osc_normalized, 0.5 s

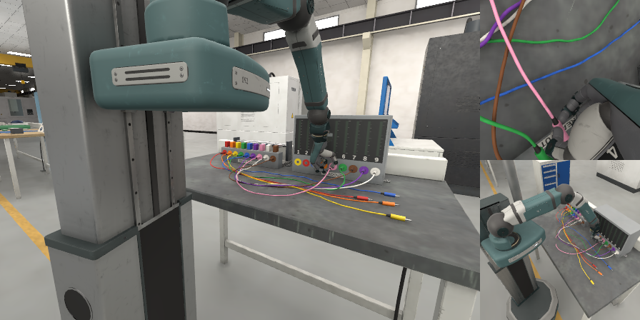R 302 614 45, 69 29 -66, -72 21 -66, 2, tips 17 35 107, 18 57 108, 7 45 62. Base. Camera 261 -334 260, -34 92 -20, 94 35 0

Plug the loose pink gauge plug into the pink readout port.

[0.006, 0.039, 0.003, 0.001, 0.013, -0.035, 1.00, 0.000, 0.000, 0.000, 0.000, 0.000, 0.000, 0.000, 0.000, 0.000, 0.000, 0.000, 0.000]
